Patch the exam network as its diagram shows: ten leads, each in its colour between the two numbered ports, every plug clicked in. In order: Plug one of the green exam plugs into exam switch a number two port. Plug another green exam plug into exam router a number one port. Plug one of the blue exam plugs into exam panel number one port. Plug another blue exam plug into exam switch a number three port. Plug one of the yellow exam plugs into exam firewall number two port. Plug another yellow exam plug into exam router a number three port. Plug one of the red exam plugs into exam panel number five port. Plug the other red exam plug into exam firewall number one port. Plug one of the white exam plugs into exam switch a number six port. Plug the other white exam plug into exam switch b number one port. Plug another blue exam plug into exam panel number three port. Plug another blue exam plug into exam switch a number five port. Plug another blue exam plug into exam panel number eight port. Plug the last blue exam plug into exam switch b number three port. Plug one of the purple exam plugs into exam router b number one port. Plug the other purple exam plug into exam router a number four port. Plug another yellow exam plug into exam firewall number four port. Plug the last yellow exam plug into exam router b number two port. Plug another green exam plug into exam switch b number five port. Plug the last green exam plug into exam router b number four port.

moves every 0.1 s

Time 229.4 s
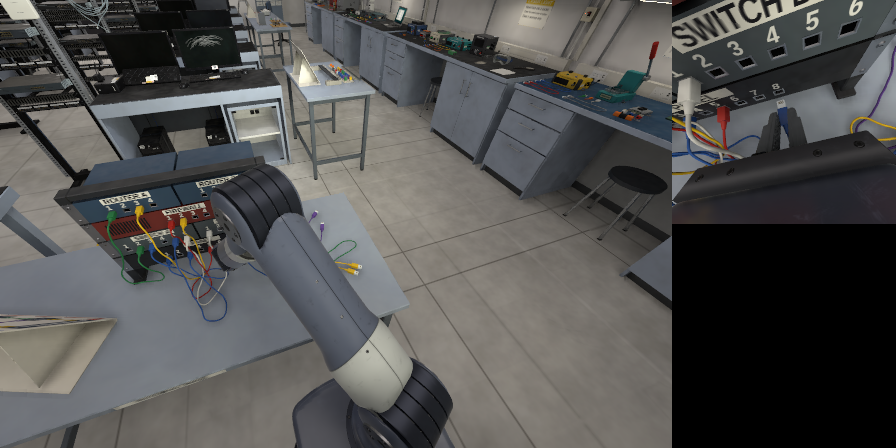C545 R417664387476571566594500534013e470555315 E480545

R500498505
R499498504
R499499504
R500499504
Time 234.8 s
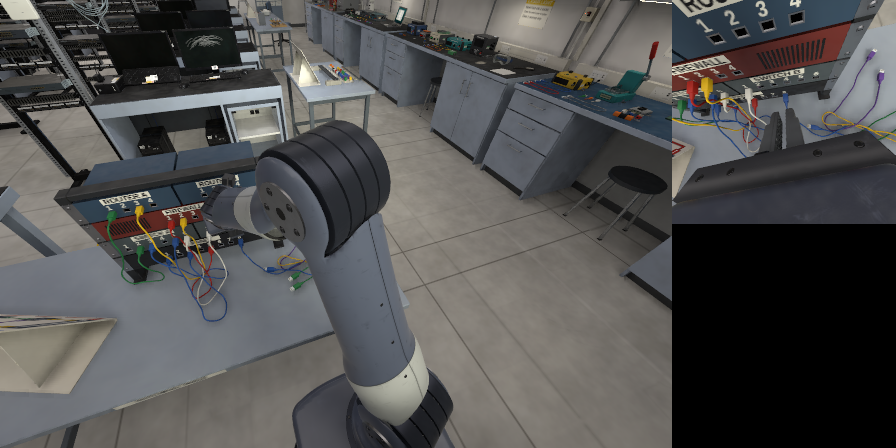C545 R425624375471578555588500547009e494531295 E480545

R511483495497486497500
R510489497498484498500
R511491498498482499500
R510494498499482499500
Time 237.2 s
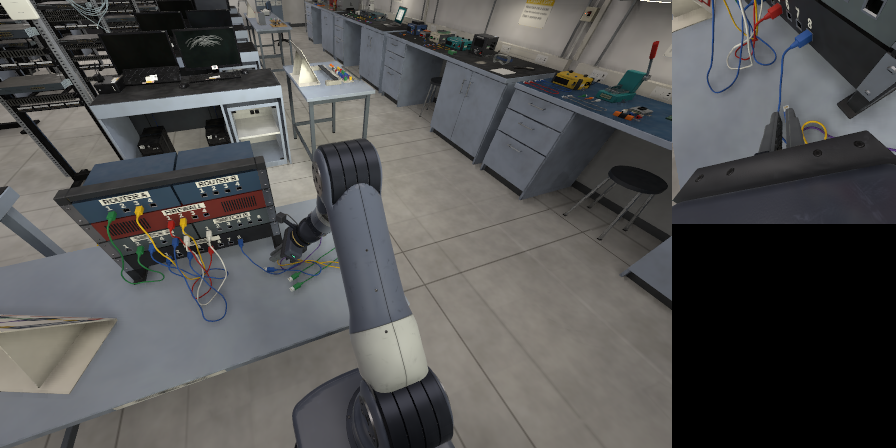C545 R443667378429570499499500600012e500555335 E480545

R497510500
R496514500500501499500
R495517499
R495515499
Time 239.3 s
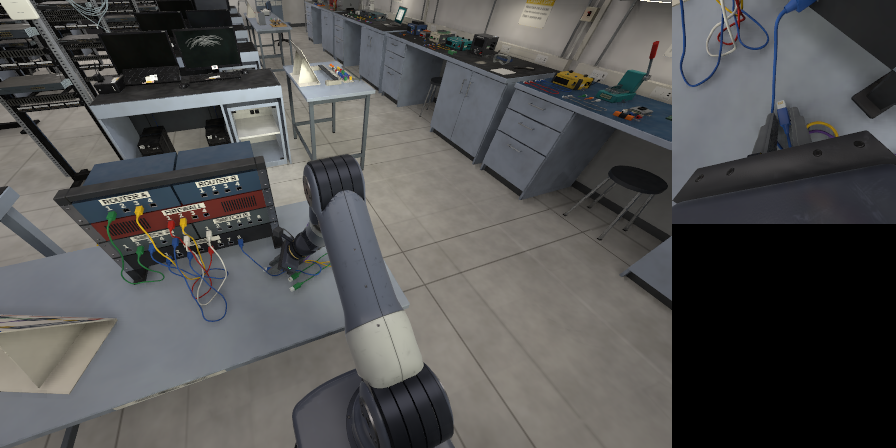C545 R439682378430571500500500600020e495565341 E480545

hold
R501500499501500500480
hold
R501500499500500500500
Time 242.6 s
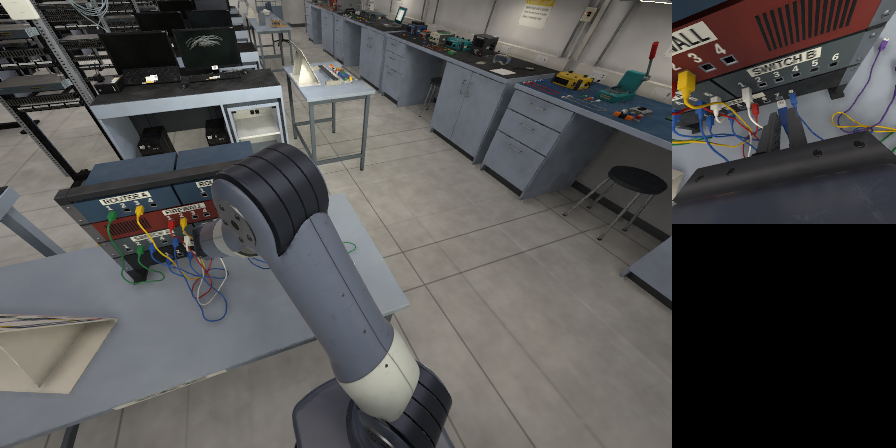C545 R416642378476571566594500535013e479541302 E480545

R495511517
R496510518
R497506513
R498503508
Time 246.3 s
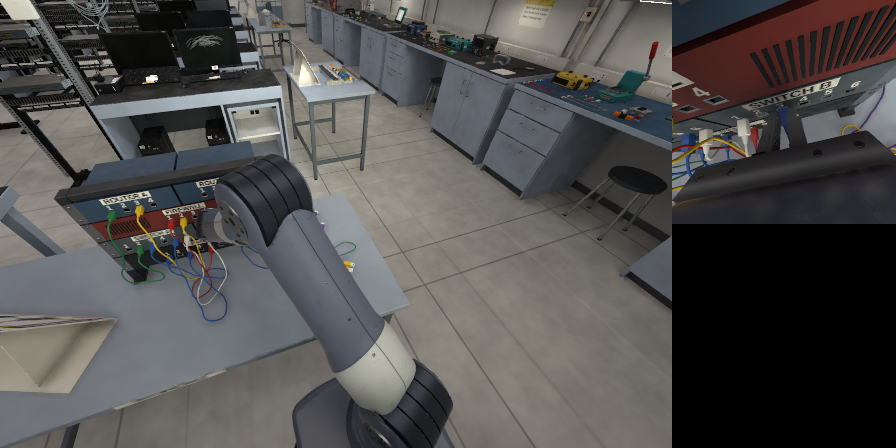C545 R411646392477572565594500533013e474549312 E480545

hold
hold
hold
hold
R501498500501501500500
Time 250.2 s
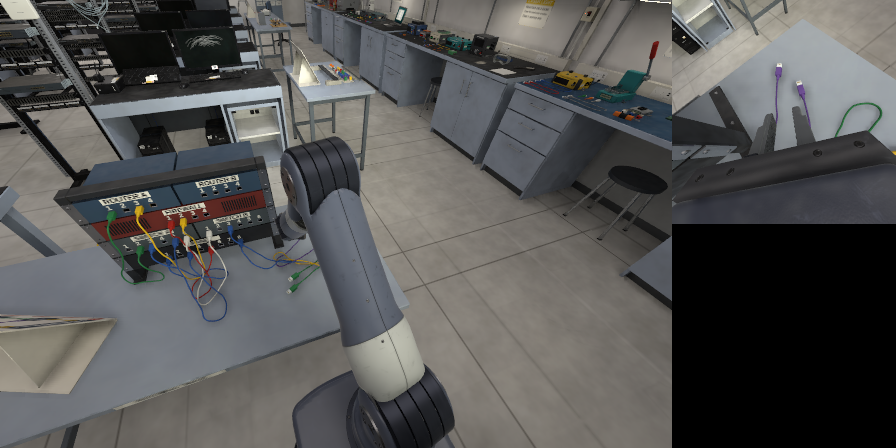C545 R471661412507570571600500491026e490550325 E480545

R529515534
R525512530
R518508523
R513505516
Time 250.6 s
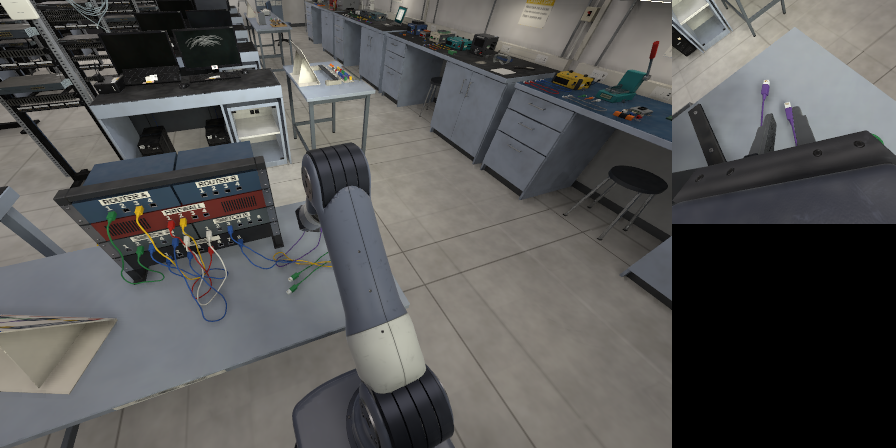C545 R481666424507571570600500491026e496557335 E480545

R507503508
hold
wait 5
R500499499
hold
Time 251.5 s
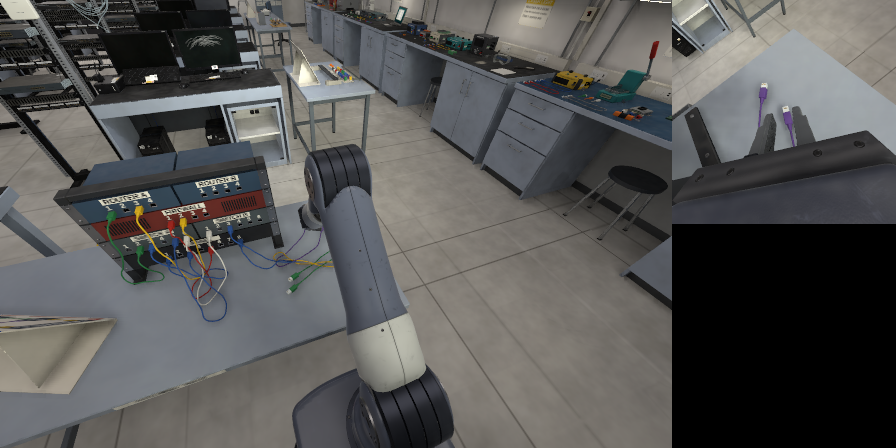C545 R481667425507571571600500491026e497558336 E480545

hold
hold
R501503500
R501508501
R501515504
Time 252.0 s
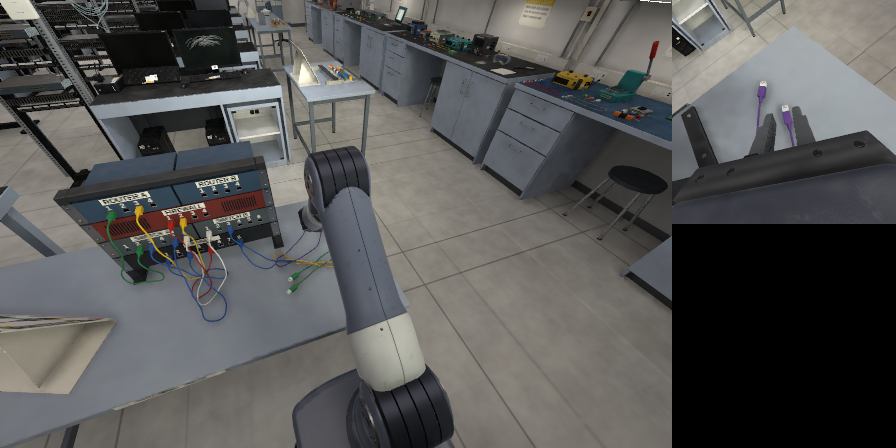C545 R481670426507571570600500491026e496559337 E480545

R500519506
R500521505500501501500
R500519504
R501516503
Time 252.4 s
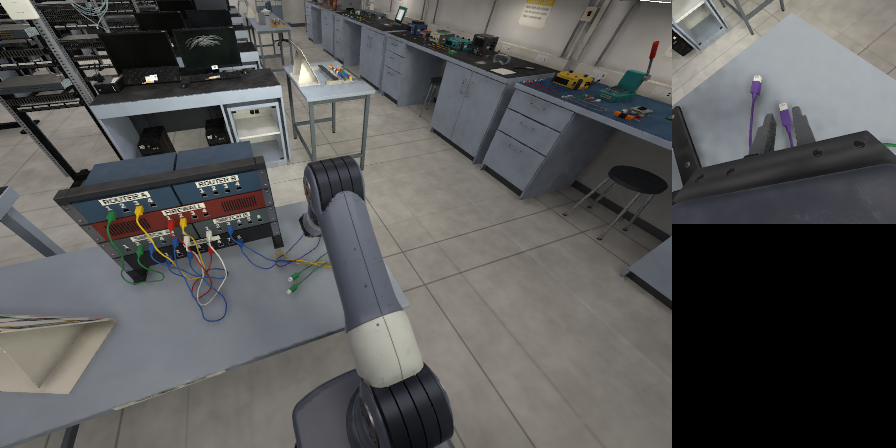C545 R481679428507571570600500490026e495566342 E480545

R501513501
R500509500
R500505500
R500502500
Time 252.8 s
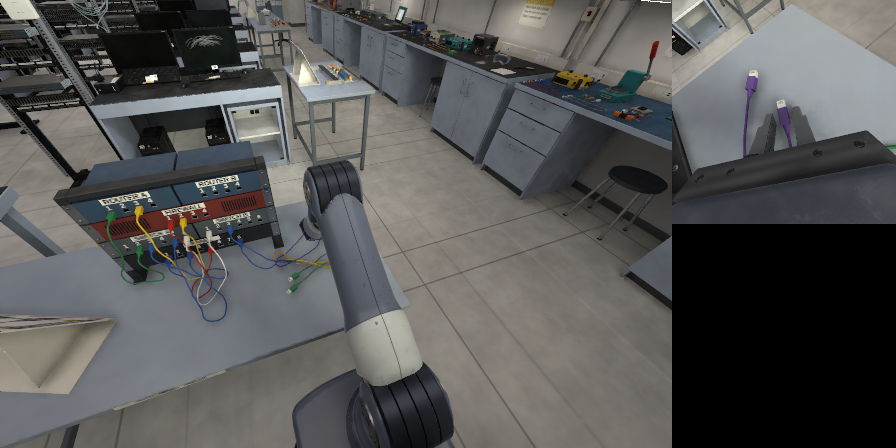C545 R481682429507571570600501490026e494570344 E480545

hold
hold
R501499499499500500474
hold
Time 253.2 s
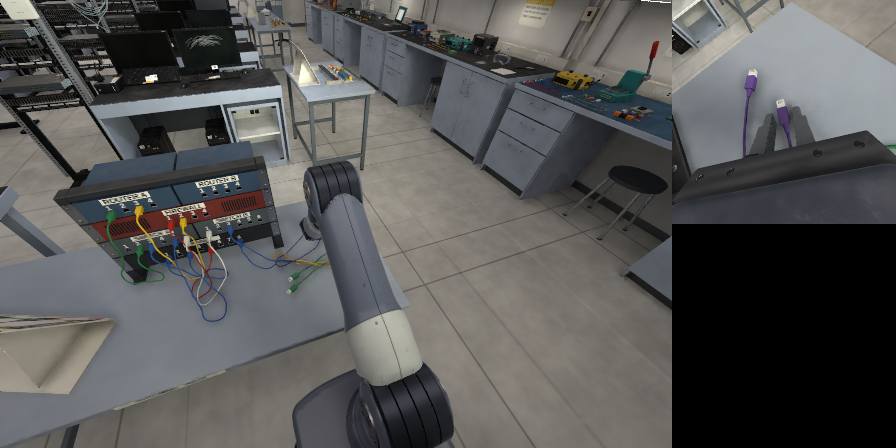C545 R481683429507571570600500490021e494570344 E480545

hold
hold
hold
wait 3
R501496499
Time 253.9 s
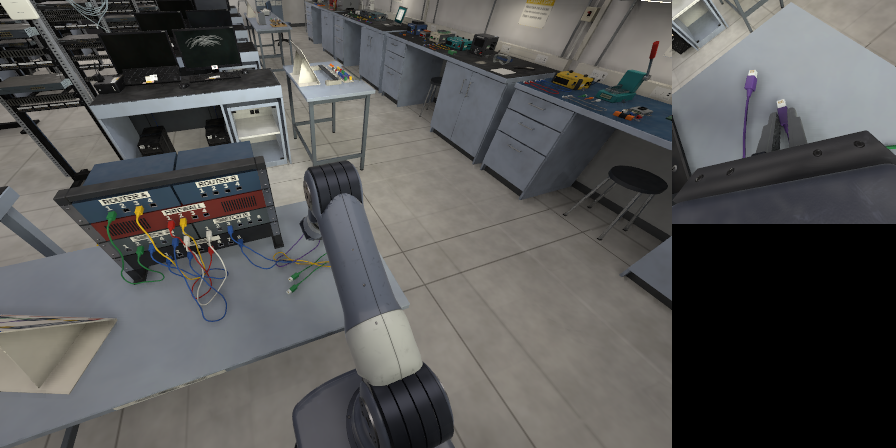C545 R481682429507571570600500490013e494570344 E480545

R500491499
R500483497
R498477493501500500500
R495472485
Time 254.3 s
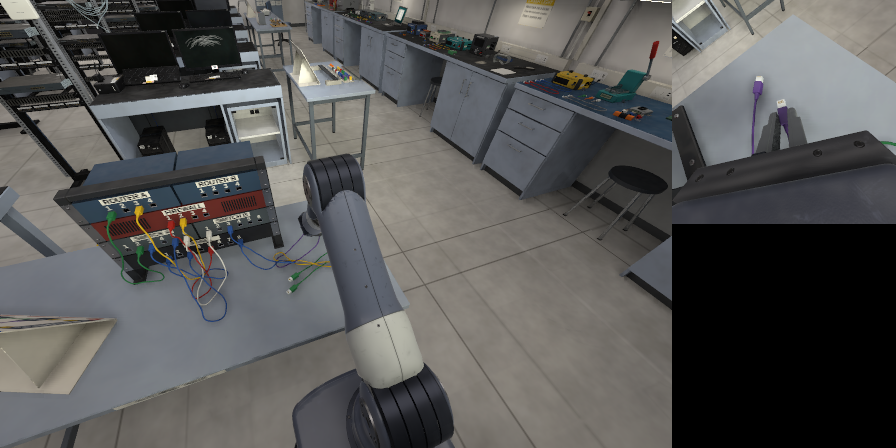C545 R480675427507571570600500490013e495565341 E480545

R491470477501501500500
R487469469
R484469462500500500500
R483470460500498500500
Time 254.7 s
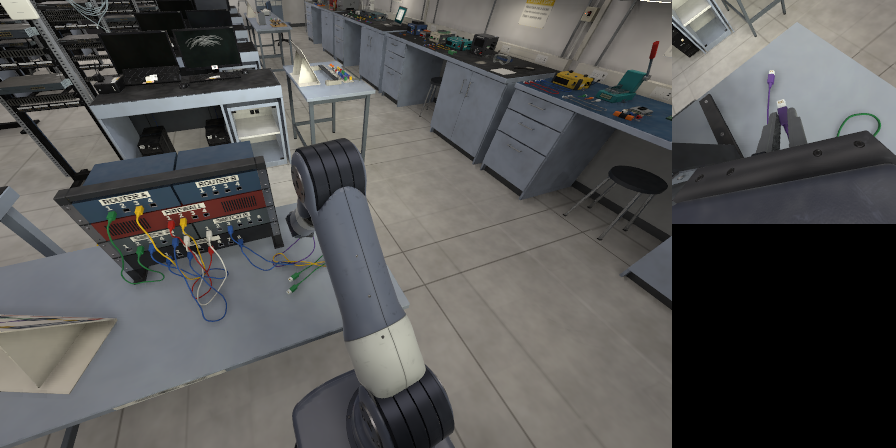C545 R474661413507570571600501490013e493552330 E480545

R482469460500497500500
R481468459500496500500
R481469460500495500500
R481468459500495500500
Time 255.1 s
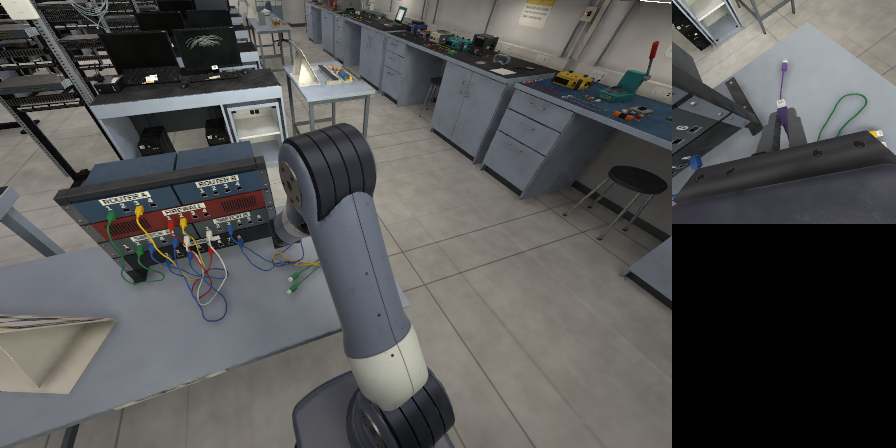C545 R466648395502570572600500497013e493540314 E480545

R481468460500495500500
R481468461500495500500
R480468460500495500500
R480468460500495500500
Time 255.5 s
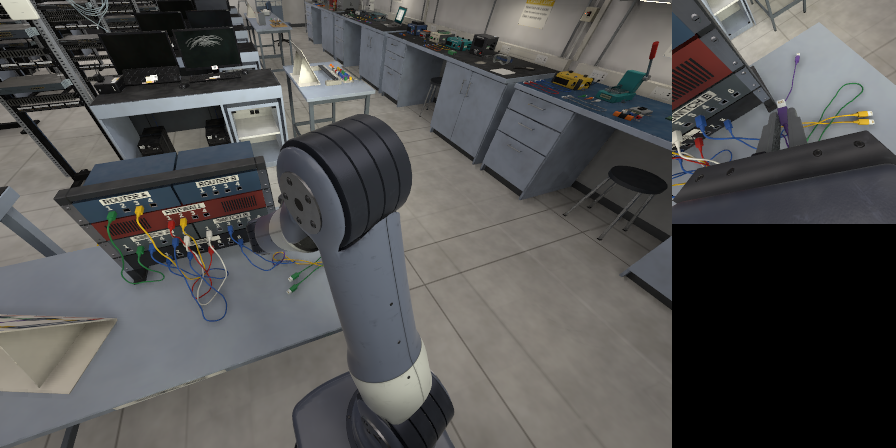C545 R457634378497569572600500504013e497531297 E480545

R481469461500495500500
R480468460500495500500
R480468461500495500500
R480468460499495500500
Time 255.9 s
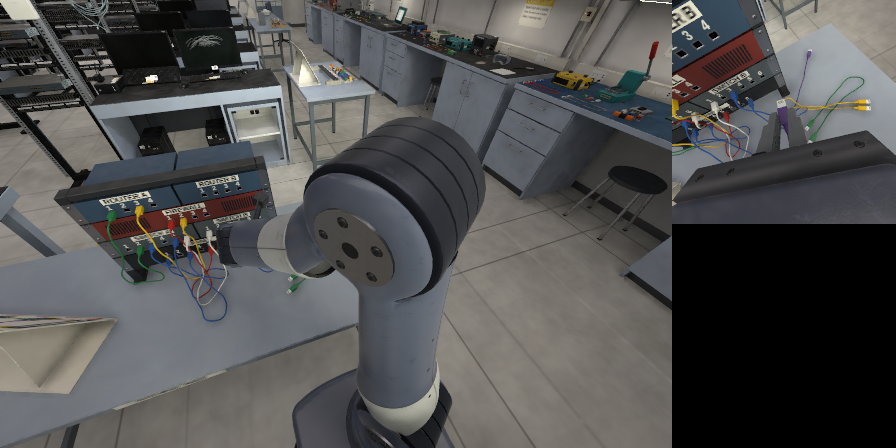C545 R449620361492569572599500511013e505526282 E480545

R481468460499495500500
R480467460500495500500
R479468460500495500500
R480469462500495500500
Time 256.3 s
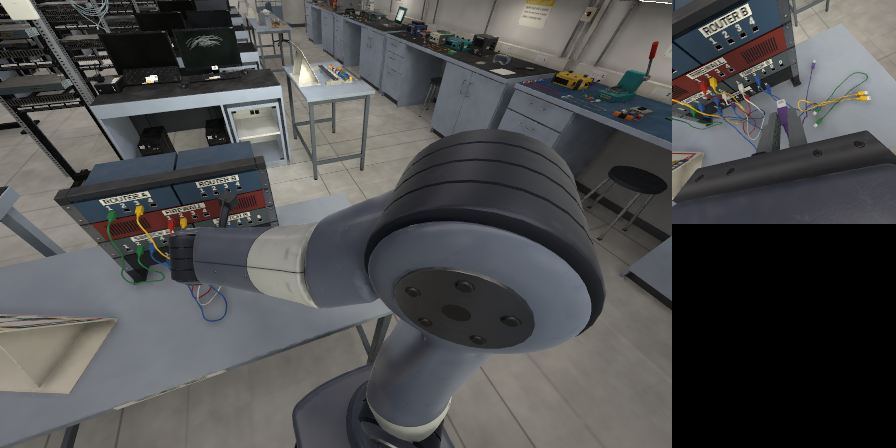C545 R440606343487569571598500519013e514524273 E480545

R480469464500495500500
R479475476499495500500
R477483492499496500500
R476493512500497500500
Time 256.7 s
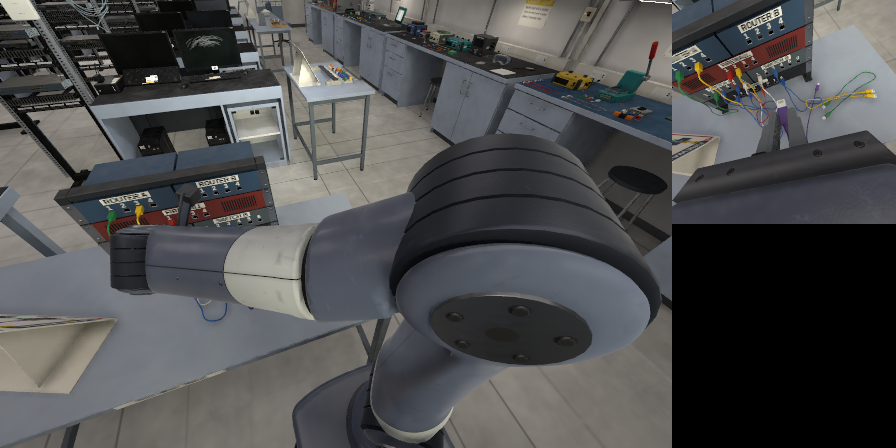C545 R430597335482570569597500525013e517524271 E480545

R476502529500497500500
R476508540500497501500
R475510546500497501500
R475511548500497500500
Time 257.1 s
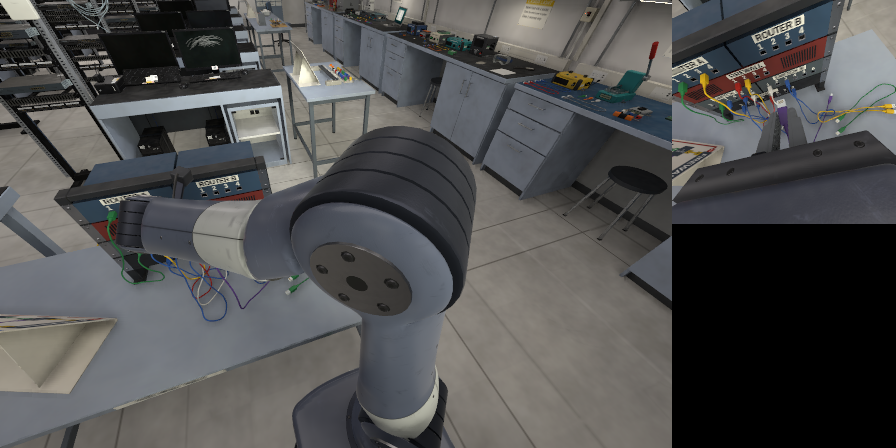C545 R420601353480570568596500529013e504525278 E480545

R477511547500497500500
R478511545500497501500
R480511541501498501500
R484511535501498500500
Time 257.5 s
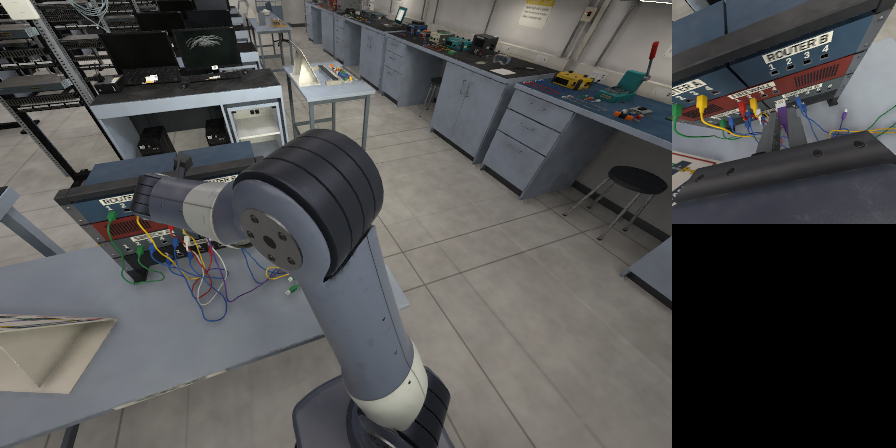C545 R410606371477571567595500532013e491531289 E480545

R488512531
R492511525
R494510520
R497506513
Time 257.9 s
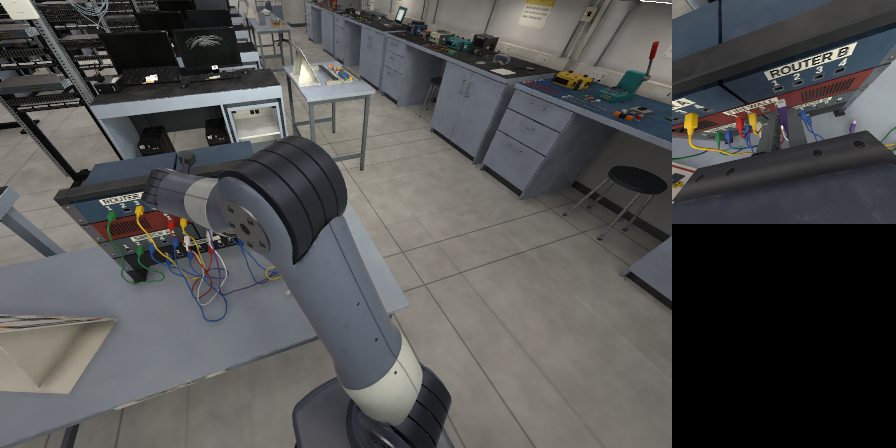C545 R406611381477570567594499533013e484536296 E480545

R499503507
R500501503
hold
hold
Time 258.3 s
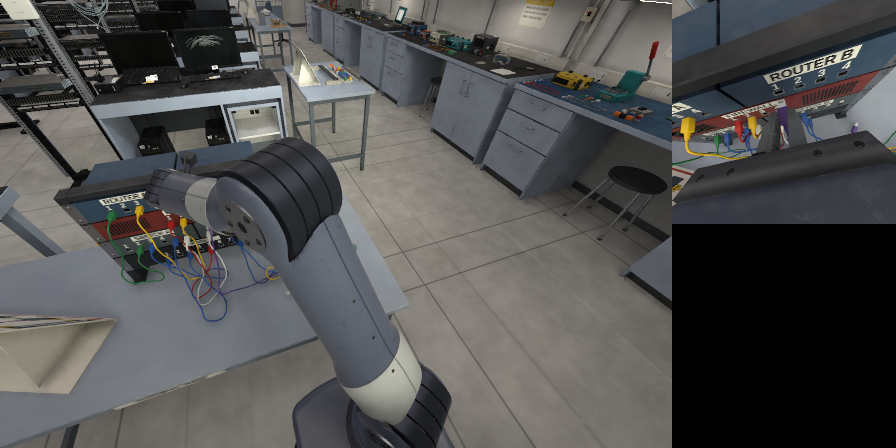C545 R405612383477570567594500533013e483537298 E480545

hold
hold
hold
R502499500
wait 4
R501498502
R500498503
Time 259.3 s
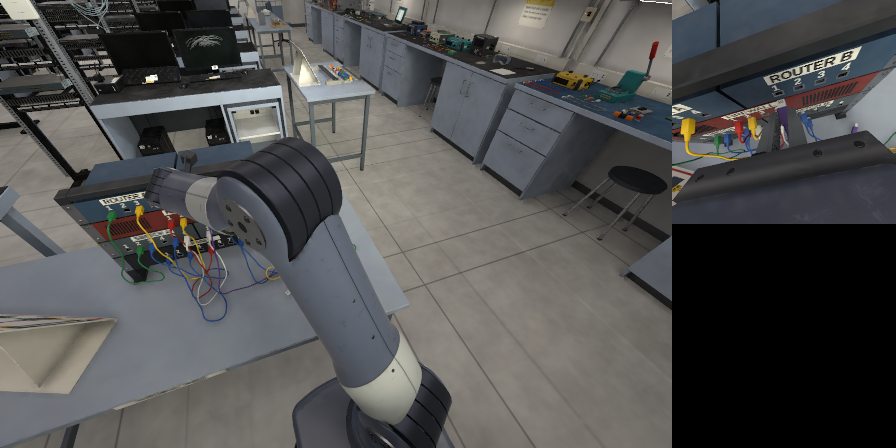C545 R405612383477570567594500533013e483537298 E480545

R499499504
R500499504
R500499505
R500499505
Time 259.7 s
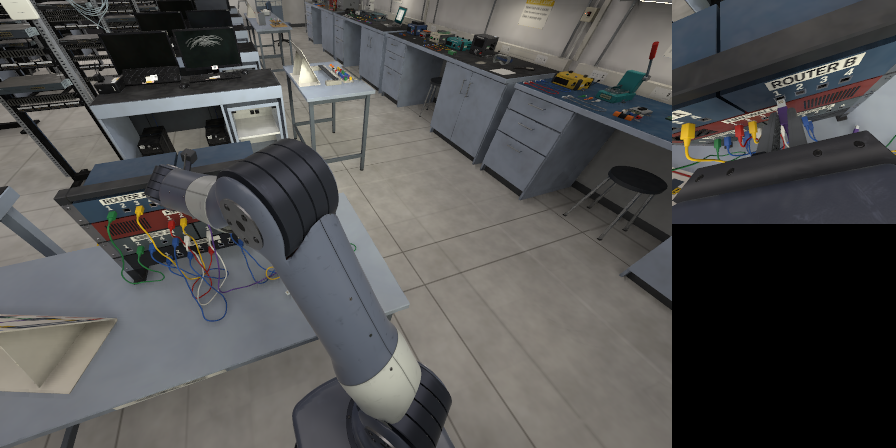C545 R405612385477570567594500533013e482538299 E480545

R500499504
R500499503
R500499503
R500499504
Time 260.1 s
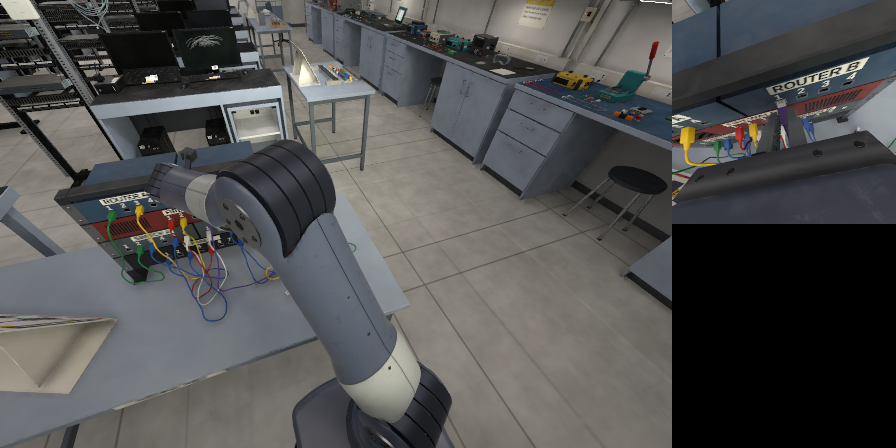C545 R404612387477571567594500533013e481539300 E480545

R500499506
R499499506
R499499506
R499499507
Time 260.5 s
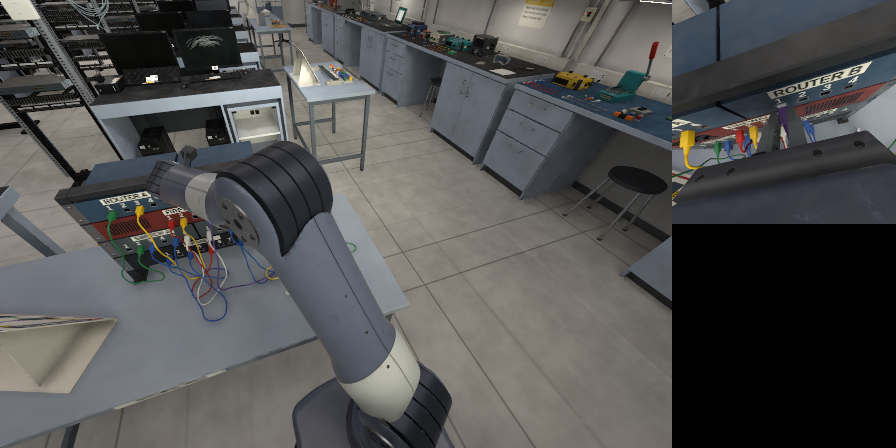C545 R403612388477571567594499533013e480540302 E480545

R499499508
R498499509
R499499509
R499499509
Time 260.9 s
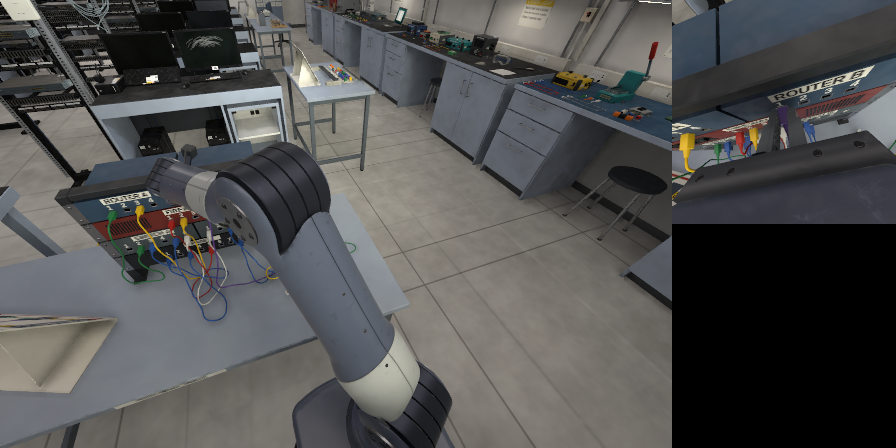C545 R403612390477572566594500533013e479541303 E480545

R501500501500500500500
R501500501501500501500
hold
hold
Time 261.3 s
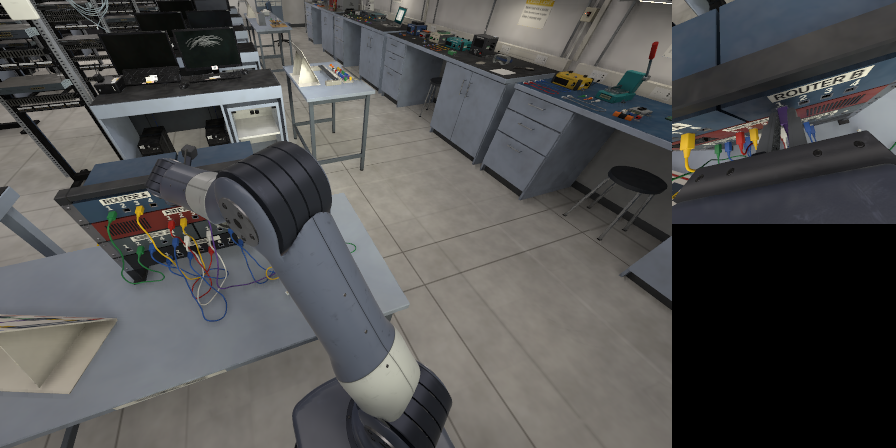C545 R403612389477571566594500533013e480540302 E480545

hold
hold
R502499501501500500500
R502499499
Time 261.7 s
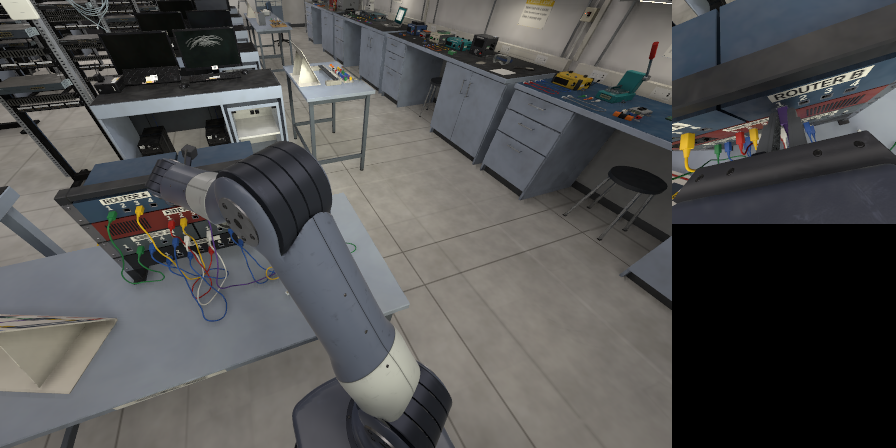C545 R403612389477571567594500533013e480540302 E480545

hold
hold
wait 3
R502499499500500500514
R502499499500500500508
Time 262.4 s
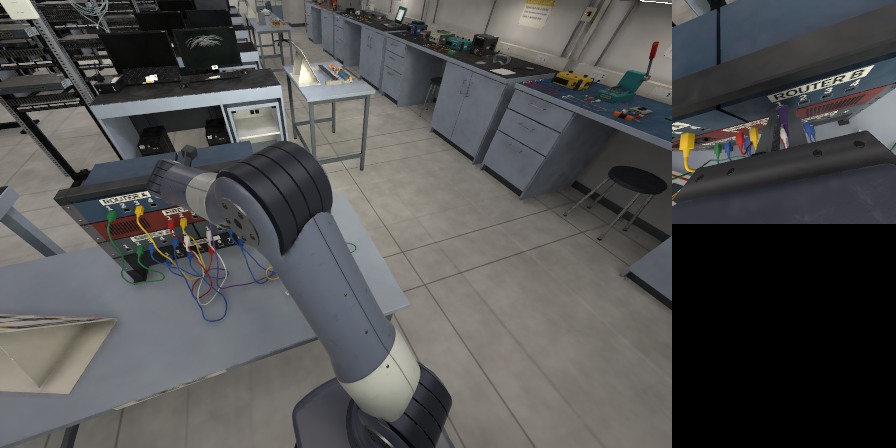C545 R403612389477571567594500533018e480540302 E480545

hold
hold
R501498498
R502496496
R504492492500500501505
